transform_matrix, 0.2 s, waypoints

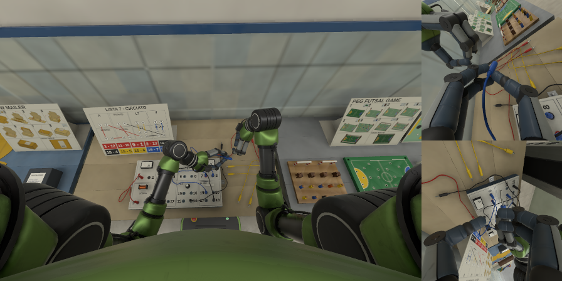R 403 -109 246, -30 33 -90, -94 6 34, 17, tips 0 -18 129, 12 16 130, -12 16 130. L 369 -61 223, 29 -90 -33, -66 6 -75, 0, tips 0 8 144, 12 -12 147, -12 -2 143. Base. Head 0 62. Camera 96 0 905, 47 0 -88, 0 -100 0
right matrix: -0.165 -0.939 -0.301 0.403 -0.943 0.060 0.329 -0.109 -0.290 0.338 -0.895 0.246; gripper: 0.017; thumb: 0.000 -0.018 0.129; index: 0.012 0.016 0.130; middle: -0.012 0.016 0.130
left matrix: -0.692 -0.661 0.289 0.369 -0.434 0.061 -0.899 -0.061 0.577 -0.748 -0.329 0.223; gripper: 0.000; thumb: 0.000 0.008 0.144; index: 0.012 -0.012 0.147; middle: -0.012 -0.002 0.143
base: 0.000 0.000 0.000
head: 0.000 1.082

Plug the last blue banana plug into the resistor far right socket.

right matrix: -0.557 -0.808 -0.191 0.419 -0.738 0.377 0.560 -0.118 -0.380 0.453 -0.806 0.233; gripper: 0.016; thumb: 0.000 -0.017 0.128
left matrix: -0.929 -0.348 0.129 0.344 -0.243 0.310 -0.919 -0.061 0.280 -0.885 -0.372 0.202; thumb: 0.000 -0.007 0.137; index: 0.012 0.006 0.139; middle: -0.012 0.005 0.140
